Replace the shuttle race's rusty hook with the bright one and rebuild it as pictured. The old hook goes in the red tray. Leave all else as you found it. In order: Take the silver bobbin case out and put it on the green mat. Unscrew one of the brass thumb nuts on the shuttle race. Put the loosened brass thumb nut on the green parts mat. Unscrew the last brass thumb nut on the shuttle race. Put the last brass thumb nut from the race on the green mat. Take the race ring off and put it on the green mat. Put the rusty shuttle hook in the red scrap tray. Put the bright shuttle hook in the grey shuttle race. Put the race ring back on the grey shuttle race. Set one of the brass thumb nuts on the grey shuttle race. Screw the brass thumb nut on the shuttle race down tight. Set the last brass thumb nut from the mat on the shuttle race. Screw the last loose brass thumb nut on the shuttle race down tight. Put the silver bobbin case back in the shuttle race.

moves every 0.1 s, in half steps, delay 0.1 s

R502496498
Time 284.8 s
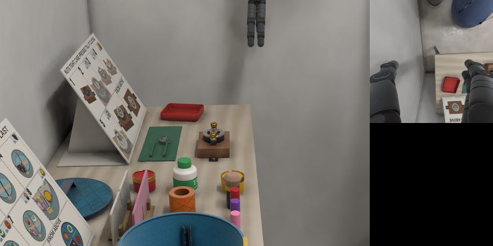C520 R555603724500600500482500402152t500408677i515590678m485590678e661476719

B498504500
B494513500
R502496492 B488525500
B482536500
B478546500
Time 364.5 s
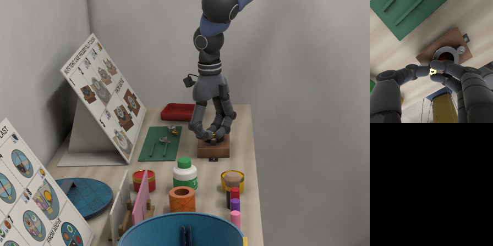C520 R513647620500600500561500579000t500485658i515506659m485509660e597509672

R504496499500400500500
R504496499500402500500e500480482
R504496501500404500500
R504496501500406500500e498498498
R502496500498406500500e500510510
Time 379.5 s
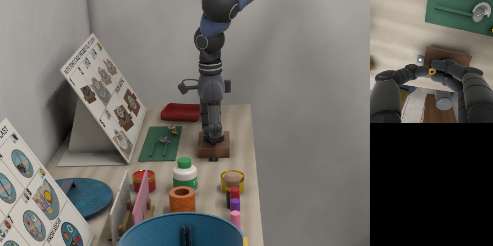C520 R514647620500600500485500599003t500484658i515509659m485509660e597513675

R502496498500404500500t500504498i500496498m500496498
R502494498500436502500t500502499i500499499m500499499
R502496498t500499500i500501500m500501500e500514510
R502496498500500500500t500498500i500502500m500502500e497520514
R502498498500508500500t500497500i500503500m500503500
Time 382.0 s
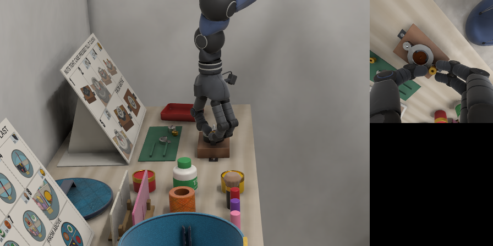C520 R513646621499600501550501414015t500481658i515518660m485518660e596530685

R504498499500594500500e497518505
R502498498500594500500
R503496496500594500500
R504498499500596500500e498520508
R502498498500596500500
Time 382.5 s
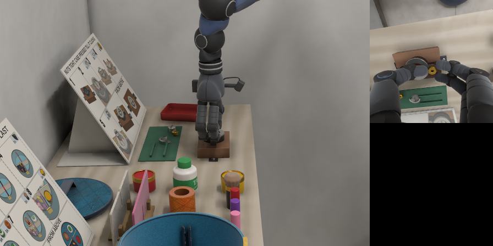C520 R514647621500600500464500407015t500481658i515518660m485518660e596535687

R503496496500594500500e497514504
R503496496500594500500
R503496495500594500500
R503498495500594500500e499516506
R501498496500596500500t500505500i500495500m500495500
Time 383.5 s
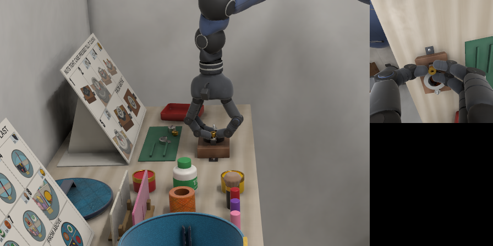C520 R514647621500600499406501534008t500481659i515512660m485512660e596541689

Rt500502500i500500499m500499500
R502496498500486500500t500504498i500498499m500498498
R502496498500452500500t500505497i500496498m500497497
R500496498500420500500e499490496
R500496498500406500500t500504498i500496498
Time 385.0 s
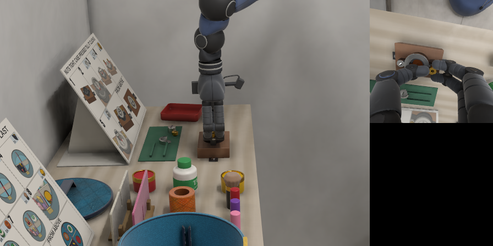C520 R513647621500600500511500401003t500484658i515510660m485509660e596533686

R500496498500404500500
R500496498500404500500
R500498498500404500500e499486494
R500496498500406502500
R500496498500406502500e502486492
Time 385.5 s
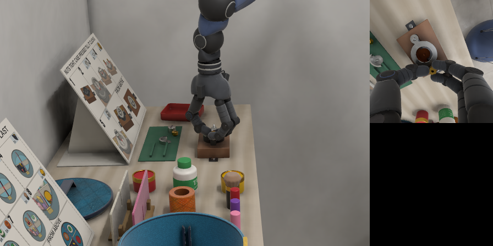C520 R513646621500600500585500447003t500484658i515510660m485509660e596529684

R500498498500404500500
R500496498500404500500e500486492
R500496498500404500500
R500496498500404500500e502484492
R500496498500404500500
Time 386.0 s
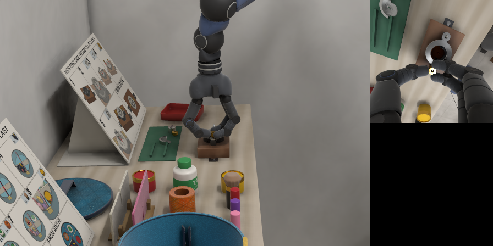C520 R513646620500600500594500533002t500484659i515510660m485509660e596524681

R502496498500406500500e502484492
R500496498498406500500
R502498498498404500500i500493495m500496498e502484492
R502498498500404500500
R502496498500404500500
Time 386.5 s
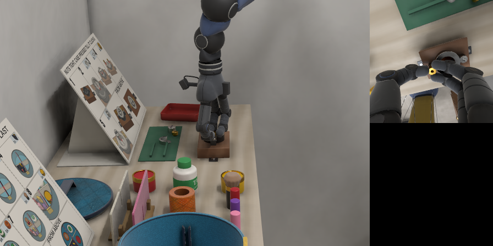C520 R514647620500600500533500594002t500484659i515509659m485509660e597519678

R500496498498404500500e502482488
R502496498498404500500
R502496498500404500500
R502496498500412500500t500505498i500495498m500498500
R500496498500446500500t500502499i500498499m500499500
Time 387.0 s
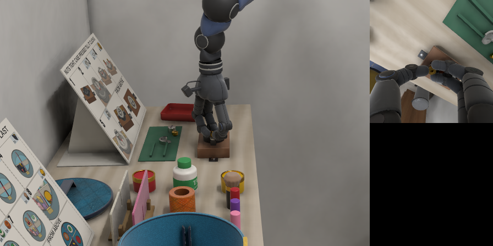C520 R514647620500600500447500585002t500484659i515509659m485509660e597513675

Rt500499500i500501500m500501500e498510508
R500496498500502500500t500498500i500502500m500502500
R500498498500514500500t500497499i500503499m500503499
R501498496500546500500t500496499i500504499m500505499
R501498496500580500500t500496500i500507500m500509500
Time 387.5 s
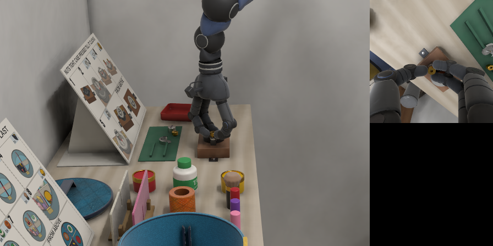C520 R514646620500600500441501581009t500481659i515512659m485511660e597513675

R500496498502596500500t500499500i500505501m500508500e499524516
R500496498502598500500t500502500m500505500
R501498496500600500500m500501500e497524514
R498498498500600500500m500499500
R498496500502600500500
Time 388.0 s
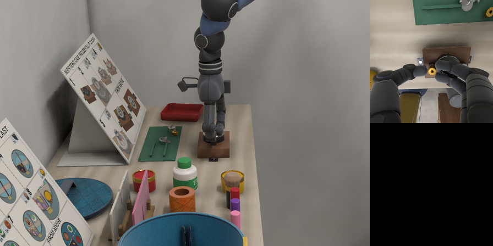C520 R513646620500600499527501596016t500480658i515517660m485519660e597519679

R500498498502598500500e496524511
R502498498500598500500
R500496498500600500500e498522512
R500498500500600500500
R500498498502596500500e496520507
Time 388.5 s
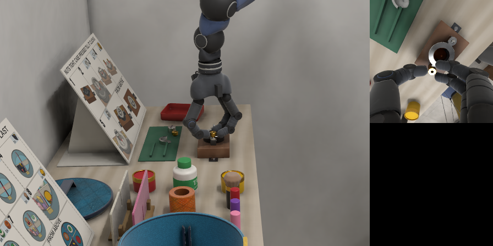C520 R513646621500600500593500536015t500480658i515517660m485518660e597525682

R502498500502596500500
R502496500500596500500e496520507
R502498500500594500500
R502498498500594500500
R502498498500594500500e498518508
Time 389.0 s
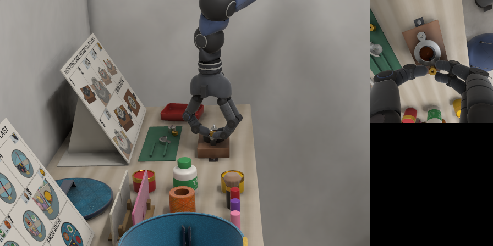C520 R513646621500600500586500450015t500480658i515517660m485518660e596529684

R502496498500594500500
R502496498502596500500
R502498500502596498500e495518505
R502498498500594500500
R505496497500594500500e500516508
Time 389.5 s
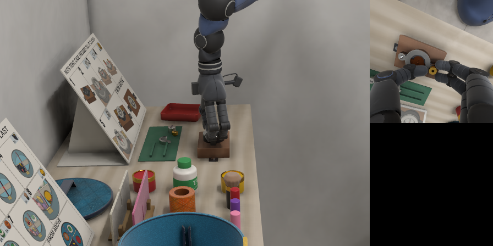C520 R513646621500600501515501401015t500480658i515517660m485518660e596533686

R505498497500596500500
R503496496500594500500e499516506
R502498498500594500500
R503496496500594500500e499516506
R503498496500596500500
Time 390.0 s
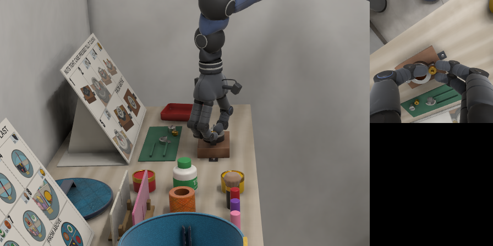C520 R514646621500600500433500426015t500480658i515517660m485518660e596537688

R503496496500596500500
R503498496500594500500i500499500e497516504
R501498496502594500500t500505500i500495500m500496500
R501496494502594500500e497514504
R501496496500580500500m500495500
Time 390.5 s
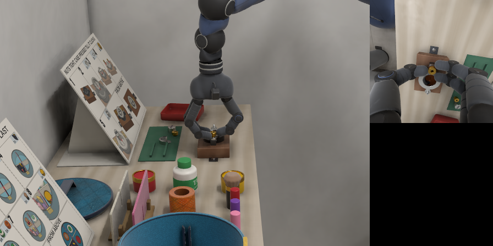C520 R514646621500600500400500506011t500482659i515515660m485517660e595541689

R500496498500544500500t500500499i500501500m500501500
R500498498t500501498i500500499m500500499
Rt500504497i500498498m500499498
R500498498500500500500t500505497i500497498m500497498
R500496498t500506498i500496499m500497499
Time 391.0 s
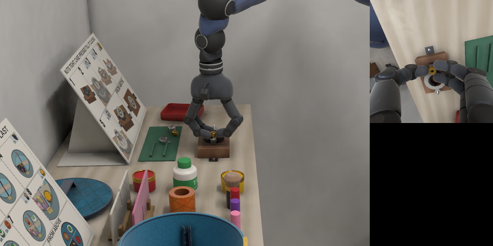C520 R514647621500600500406500534007t500483658i515513659m485514658e595543689

Rm500497500
R500496498500484500500
R500496498500448500500t500506497i500497499m500498500e500494498
R500496500500416500500
R500496500500404500500i500496499e501488496
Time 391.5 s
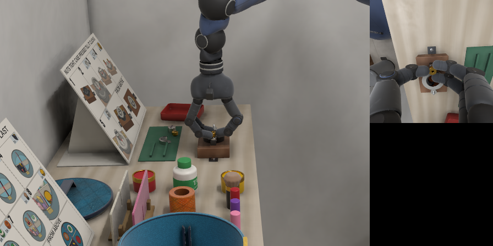C520 R514646621500600500401500510004t500485658i515512659m485512658e595542689

R498496500500402500500t500505498i500497499
R498496500500402500500t500504498e501488496
R498498500500402500500t500504498i500498499m500499500
R498496500500402500500t500503498e499488494
R498496500500402500500i500499499m500501500
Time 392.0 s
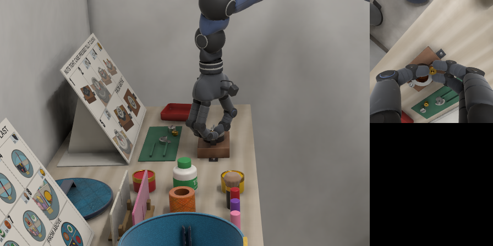C520 R514646621500600500430500428004t500485658i515511659m485512659e596538688

R498496498500404500500t500503499e499488494
R498498498500404500500
R498496498500402500500m500499500e499488494
R498496498500402500500t500503498i500497499
R499496496500402500500e499486494
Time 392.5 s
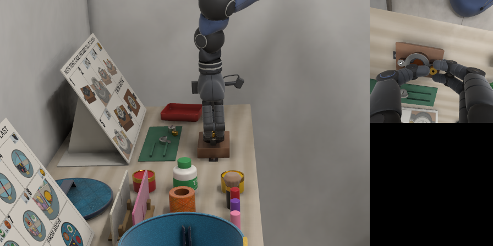C520 R513646621500600500513500401005t500485659i515512659m485513659e596534687

R501498496500404500500t500504498m500498499
R501496496500404500500e499486494
R501496496500404500500
R501496496500404500500t500503499m500499500e500486492
R501498496500406500500
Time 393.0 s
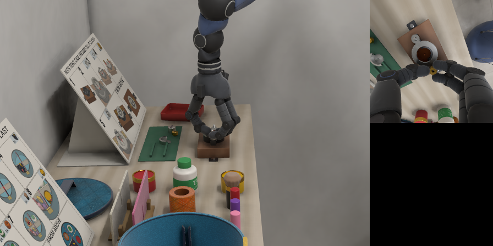C520 R513646621500600500586500449004t500485658i515512660m485512659e596530685

R501496496500406502500
R501496496500404502500t500502499i500498499e501486494
R502498498500404500500
R503498496500404500500
R503498496500404500500e502486492
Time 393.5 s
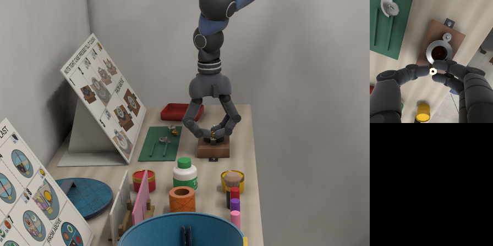C520 R513646620500600500594500535005t500485659i515512660m485512659e596525682

R502496498500406500500
R503496496500406500500t500502499e502484492
R504498499500404500500
R502496498500404502500e504482493
R502498498498404500500
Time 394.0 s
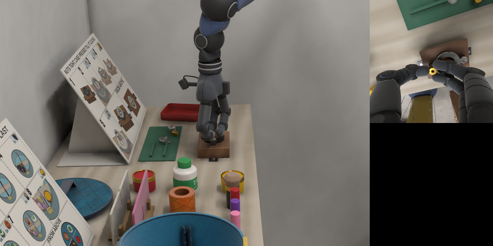C520 R513646620500600500531500595005t500485659i515512659m485512659e596521679

R504496499498404500500
R504498501500406500500e502482490
R502496498500406500500
R502496498500414500500
R502494500500448500500
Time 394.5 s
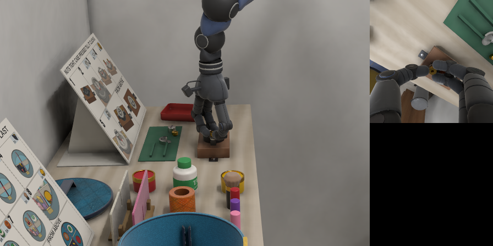C520 R514646620500600500446500584005t500484659i515512659m485512659e597515676

R502492500500482500500e502514511
R500488498e501524516
R500486498e503522517
R501482496i500499500e501516513
R503484496t500502499m500500499e501516513
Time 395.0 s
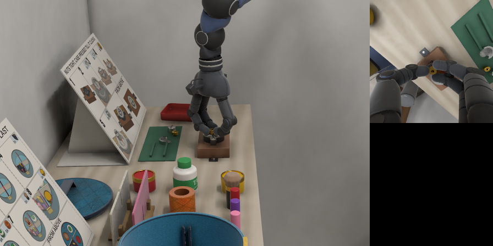C520 R514644621500600500434500575005t500484659i515512659m485512659e598516678

hold
R500496498
R500496498
hold
Rm500498499
hold
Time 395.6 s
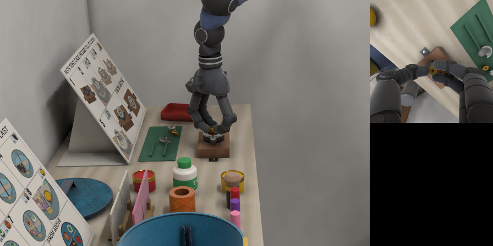C520 R514643620500600500434500575005t500485659i515512660m485513659e598518679

hold
R497484505500524508500m500499500
R492474517503552517500
R484472539501572525500
R474480558499582533500i500498499e547550557
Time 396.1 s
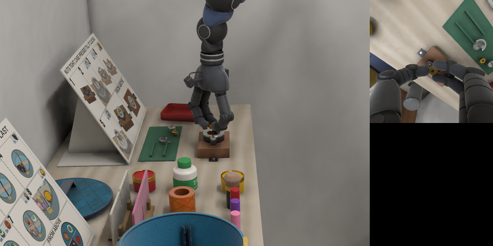C520 R513640622495600501449497586005t500485659i515512660m485513659e602519682

R464490572497586536500t500503499m500498499e548564563
R460498582495586536500
R456500585490586529500
R456502585485586521500t500502499
R454508584481586514500e505534517
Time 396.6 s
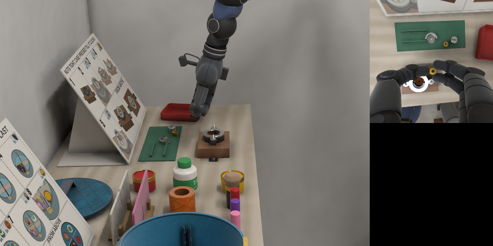C520 R502638643471595510527498596005t500485659i515512660m485513659e613531695

R453516586478586510500e494532509
R456528583476586499500m500499499e472532498
R459538577472586488500e451534488
R466544556472586480500t500501499e428532473
R478546534475584474500e420524461
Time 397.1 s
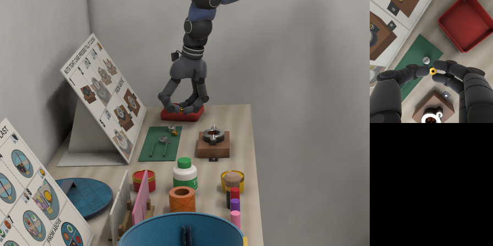C520 R490645665478597510588515545005t500485659i515512660m485513659e608539696

R489534514483566476500e429516460
R497518504490544481500t500503499
R502506500496522491500i500497499m500498500
hold
Rt500502499
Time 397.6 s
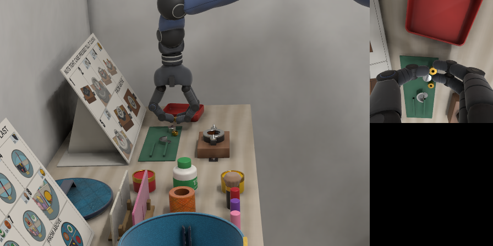C520 R488653671500600500600500492005t500485659i515512660m485513659e594543688

R501496496t500501499i500498499m500499499
hold
hold
hold
R502510498
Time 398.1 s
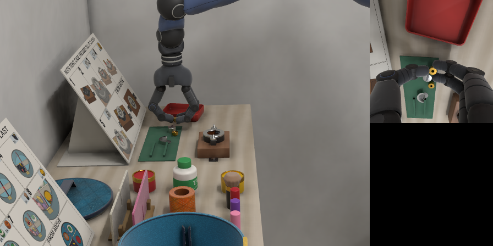C520 R487653670500600500600500493005t500484659i515512660m485513659e593543688

R500524498
R500522498500502500500
R500512498
R502502498
R503500496t500501500i500499499
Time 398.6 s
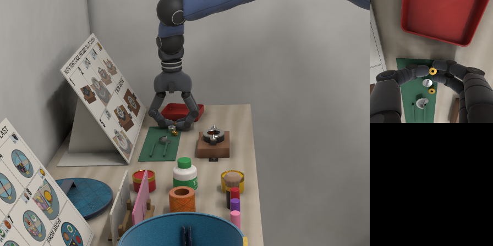C520 R487658670500600500600500492005t500484659i515512660m485513659e592545689

hold
Rt500499500i500501500m500501500
Rt500498500i500502500m500502500
Rt500496500i500504500m500504500
Rt500495500i500505500m500505500
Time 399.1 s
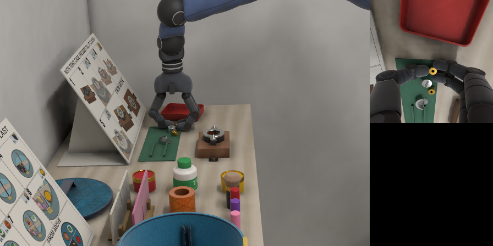C520 R487659670500600500600500492007t500484659i515513660m485514659e592546689

Rt500492501i500508500m500507501
Ri500506500m500505501
Rt500495500
hold
Rt500498500
